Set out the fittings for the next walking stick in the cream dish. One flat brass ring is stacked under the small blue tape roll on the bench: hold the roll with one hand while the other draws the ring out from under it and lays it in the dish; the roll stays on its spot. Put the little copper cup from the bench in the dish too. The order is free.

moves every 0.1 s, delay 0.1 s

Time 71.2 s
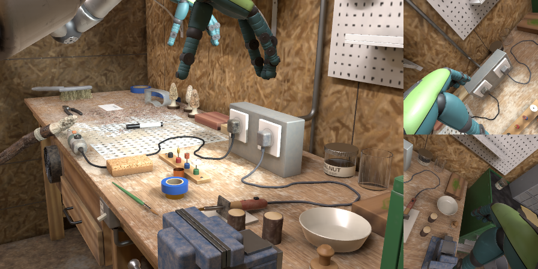C516 R510522397500600499597500525096t515488623i521606624m504606625r487607622l472604602e456507318 L497519525501600500403501474096t515512623i521394624m504394625r487393622l472396602e406512554

hold
Rm500498500
Ri498500500m500481499r500489501l500498501
Ri496500500m500456485r500458494l502476507
Ri495500500m502445462r502437467l506446496
Rm502459456r503450448l507439468
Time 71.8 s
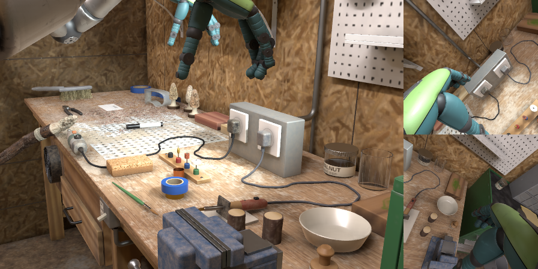C516 R510522397500600499597500525081t515488623i517606624m504561609r488562613l474576609e456507318 L497519525501600500403501474096t515512623i521394624m504394625r487393622l472396602e406512554

Ri498500500m502483469r502477457l505462455
Rl501489465
Rm500499494l500500486
Rm500500496r500500498l500502495
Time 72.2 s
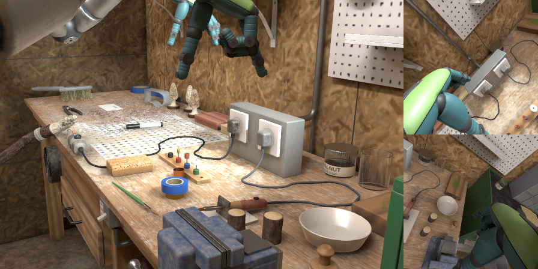C516 R510522397500600499597500525072t515488623i516605624m506544578r490539571l478538564e456507318 L497519525501600500403501474096t515512623i521394624m504394625r487393622l472396602e406512554

Rr500500498l500501497 Lm500502500
Rr500500498 Li498500500m500519499r500511501l500502501
Rr500500498l501500499 Li496500500m500544485r500542494l502524507
Rl501500499 Li495500500m501555462r502563467l506554496
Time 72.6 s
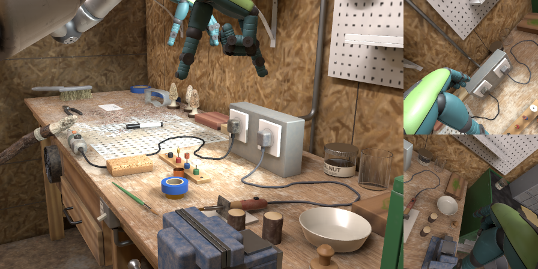C516 R510522397500600499597500525072t515488623i515605624m506544575r490539568l478539560e456507318 L497519525501600500403501474092t515512623i519395624m504417622r487410622l472403606e406512554

Lm502541456r503551448l507561468
Rr500501499 Li498500500m502517469r502523457l505538455
Ll501511465
Rr500501499 Lm500501494l500500486
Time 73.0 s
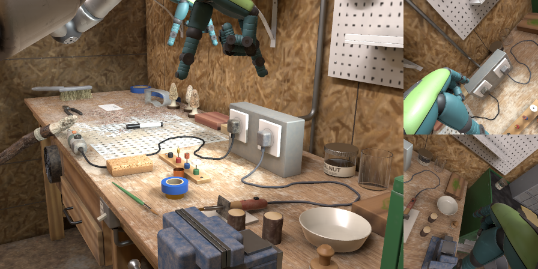C516 R510522397500600499597500525072t515488623i515605624m506544575r490540567l479539560e456507318 L497519525501600500403501474072t515512623i516395624m506456579r490461571l479462566e406512554

Li500501500m500500496r500499495l500499494
R499504506501499501500t500506501i500495501 L497505497499499499500t500494501i500506501
R498511514503497502500t500511501i500489501 L493512493497497498500t500489501i500511501
R496520526506495503500t500508501i500492501 L488522487494495497500t500488501i500514501
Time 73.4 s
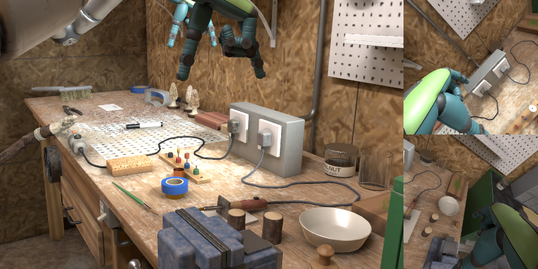C516 R510524401498600502596501527063t515494624i516599625m506544575r490540567l479539560e457508320 L495522524502600498404502472063t515506624i516402625m506456575r490460566l478461560e404515553

R495527535509493504500t500506500i500494500 L483531481492493496500t500487500i500514500
R494532541510492505500i500496501 L480537479491492496500t500488500i500506500
R494533542510491505500t500507501i500492501m500500498r500500498l500500499 L480537478491491496500t500494500i500505500
R494533543511491505500t500502500i500497500m500500499r500500499l500499500 L480537478491491495500t500497500l501500499
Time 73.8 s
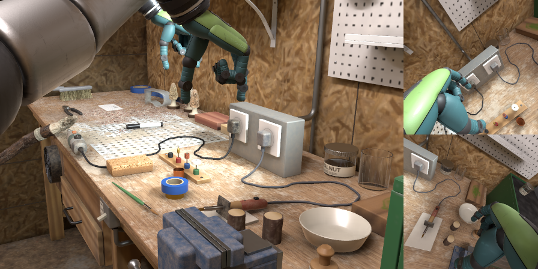C516 R507536415491599513593503536054t515500624i516593626m506544575r490540566l479539560e456516325 L489534516508599488407503463043t515493624i516413625m506456575r490460566l478461560e396528547

R494534543511492505500t500506500i500495500m500500499r500500499l500500499 L480538477491492495500t500495500i500508500m500500498r500500498l501500498e461532470
R494533541510492505500t500499500i500503500m500500501r500500501l500500501 L481537478491492496500t500498500i500501500m500500499r501500500l501500500e460527468
R493534542510491505500 L482539478490492496500t500496500i500503500r501500500e459526463
R493535542511492505500 L484539477490492495500t500501500i500498500m500500501r500500501l500500501e458524458
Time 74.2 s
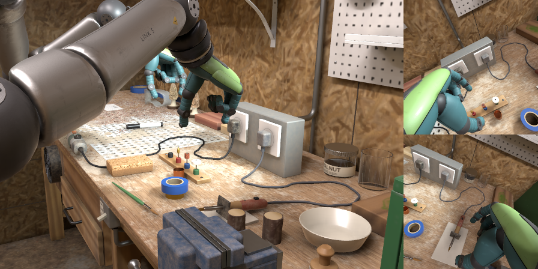C516 R504552437479594527586504551051t515502625i516591626m506544574r490540566l479539560e454529338 L480553504519595474414503449037t515489624i516418625m506456574r491460566l479461559e376545529

R492536541511492505500 L486540477491491495500e459520454
R492536538510492505500 L489539478491491495500
R490538538510492505500 L491541478491492495500
R488539536510493504500 L496542479492493496500
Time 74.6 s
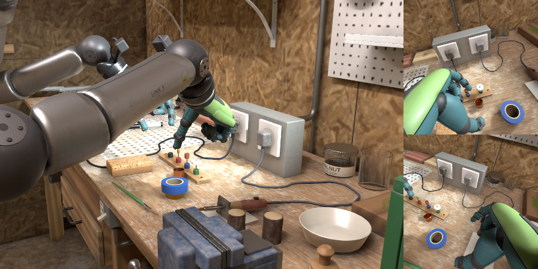C516 R499568455468587538579502562052t515501625i516592626m506544574r490540566l479539560e450538350 L475571494530589465421502438039t515490624i516417625m506456574r490460566l479461560e359553508

R486541533508494504500e490515525 L501543479493493497500e484509460
R487536526505496503500e496505517 L504536482495495497500e494504481
R490527518e501499509 L506526487e501502495
R493516509e502498503 L505515493e504503498
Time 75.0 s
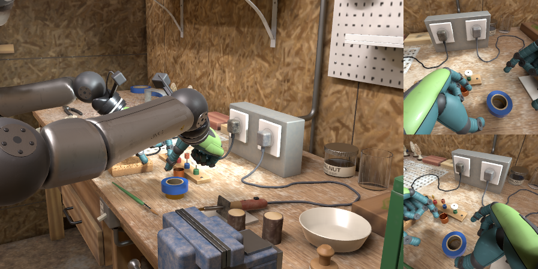C516 R493583467461582542574501567052t515501625i516592626m506544574r490540566l479539560e448542359 L477586486536585461426500433039t515490624i516417625m506456574r490460566l479461560e356556498

R497506503e501499500 Le502502498
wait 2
L500500500
hold
R500502501
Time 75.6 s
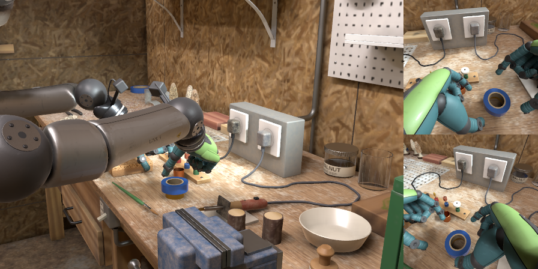C516 R493585468462582543575500567052t515501625i516592626m506544574r490540566l479539560e449541359 L477587485536585461426500433039t515490624i516417625m506456574r490460566l479461560e356556497

R496509504e501499501
R492517507e503497502
R491522508e503497504
R491522508t500502500i500499500e501499506
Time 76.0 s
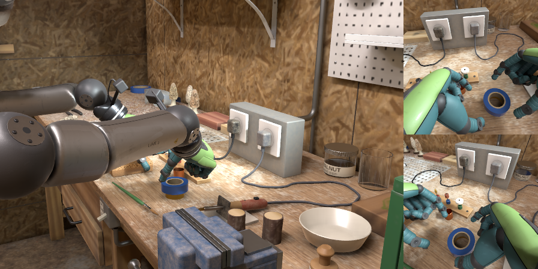C516 R490591470462582542575500567052t515501625i516592626m506544574r490540566l479539560e449540360 L477587485536585461426500433039t515490624i516417625m506456574r490460566l479461560e356556497

R493517507t500503500i500498500e499501506
R495511505
R498505502t500503500i500497500
Rt500503500
